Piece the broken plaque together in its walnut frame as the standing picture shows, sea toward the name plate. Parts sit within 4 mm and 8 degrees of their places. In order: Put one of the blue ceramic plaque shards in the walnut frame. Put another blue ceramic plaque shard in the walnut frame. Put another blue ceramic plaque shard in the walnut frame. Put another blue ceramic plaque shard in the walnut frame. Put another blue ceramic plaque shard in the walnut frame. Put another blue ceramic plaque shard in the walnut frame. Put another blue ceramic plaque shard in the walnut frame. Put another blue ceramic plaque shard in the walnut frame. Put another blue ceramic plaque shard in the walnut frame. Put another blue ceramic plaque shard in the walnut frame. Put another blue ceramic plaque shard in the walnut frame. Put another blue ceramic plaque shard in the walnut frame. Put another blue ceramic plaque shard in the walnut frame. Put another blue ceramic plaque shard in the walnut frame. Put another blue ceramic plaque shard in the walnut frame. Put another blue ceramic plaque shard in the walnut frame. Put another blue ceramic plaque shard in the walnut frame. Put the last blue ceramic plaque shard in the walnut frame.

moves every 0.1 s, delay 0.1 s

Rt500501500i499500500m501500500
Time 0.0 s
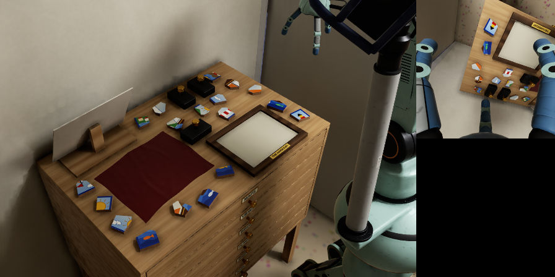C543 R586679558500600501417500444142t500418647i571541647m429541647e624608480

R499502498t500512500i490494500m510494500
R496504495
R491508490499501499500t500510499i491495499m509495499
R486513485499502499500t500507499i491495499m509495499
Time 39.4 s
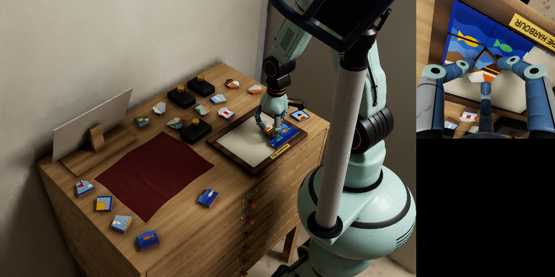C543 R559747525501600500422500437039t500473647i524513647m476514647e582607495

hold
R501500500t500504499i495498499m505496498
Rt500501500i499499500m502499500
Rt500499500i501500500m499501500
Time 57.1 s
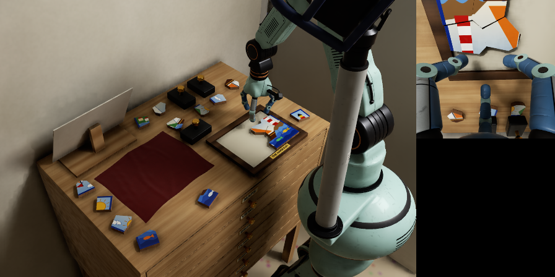C543 R546743545500600499403500476059t500462646i532519646m468519646e577612503

R483501554501485500500
R482501554501484500500
R483501553501484500500
R483502552501485501500
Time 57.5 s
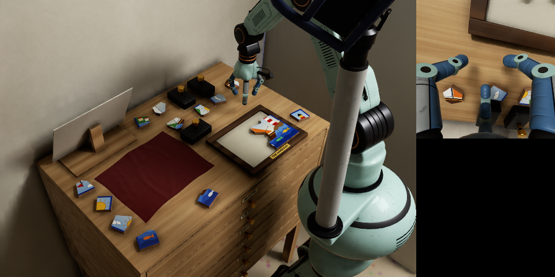C543 R538743569500600499411500454059t500462646i532519646m468519646e572621516

R483503551501486501500
R485505546501487500500
R488506537501489500500
R492505524501493501500
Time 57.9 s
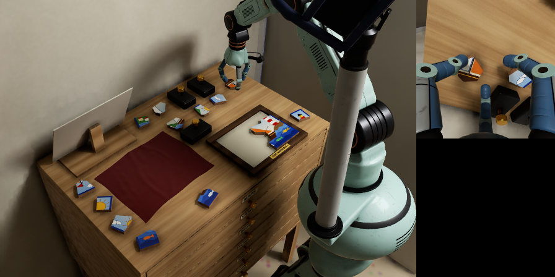C543 R531744591501600499424500435059t500462646i532519646m468519646e568635528

R496504512501497501500
hold
hold
R500500500500500500500
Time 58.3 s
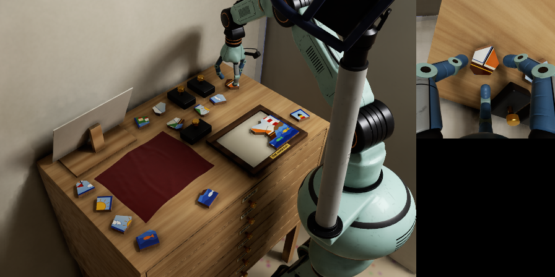C543 R529746598500600500428500430059t500462646i532519646m468519646e566641532

hold
hold
R500504500
R500508500
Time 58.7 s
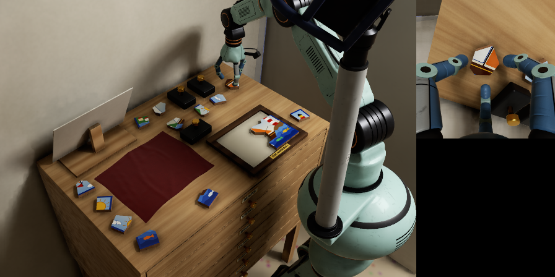C543 R529746598500600500428500430059t500462646i532519646m468519646e566641532

R500511500
R500512500
R500510500
R500506500
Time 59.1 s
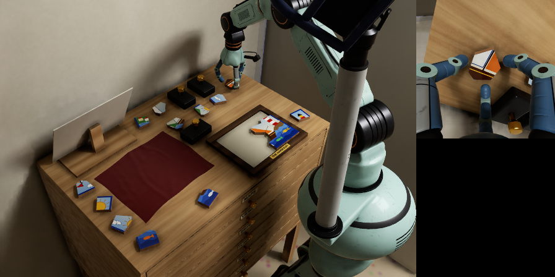C543 R529750598500600500428500430059t500462646i532519646m468519646e566643533

hold
hold
Rt500506500i496497500m505497500
Rt500512500i490494500m510494500
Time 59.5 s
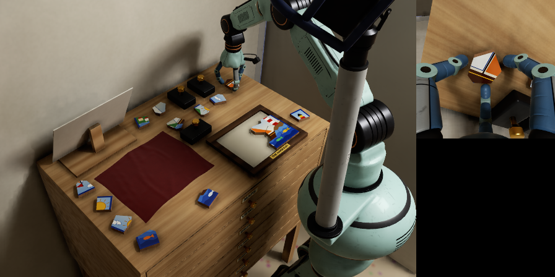C543 R529752598500600500428500430059t500462646i532519646m468518646e565644534

Rt500512500m510494500
Rt500509500i490494500m510494500
Rt500502499i498498499m503498499
R500501500t500505497i493496496m507496496
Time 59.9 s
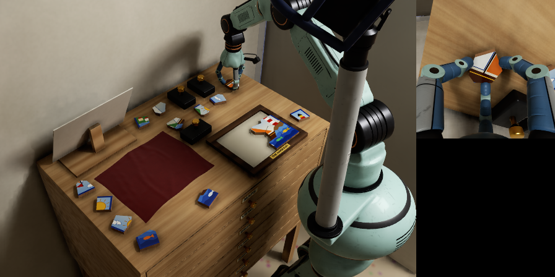C543 R529752598500600500428500430045t500471648i527516648m474515648e565644534

Ri493496496
Rm507496497
Ri494496498
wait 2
R500495500
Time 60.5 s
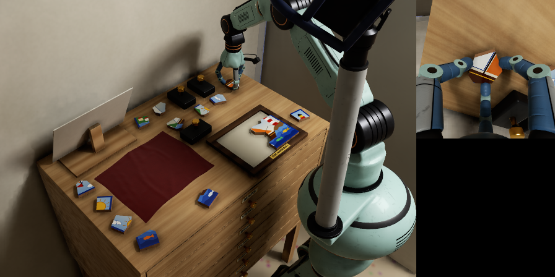C543 R529752598500600500428500430045t500470646i527515646m474515646e565644534

R500489500
R501483496500505500500
R503481490500512500500
R506483480500523500500
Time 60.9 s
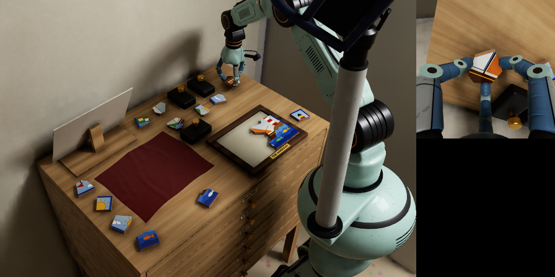C543 R530747597500600500424500435045t500470646i527515646m474515646e566641532

R508487471500533500500
R510492464500541499500
R511497460500545499500
R511500459500547500500
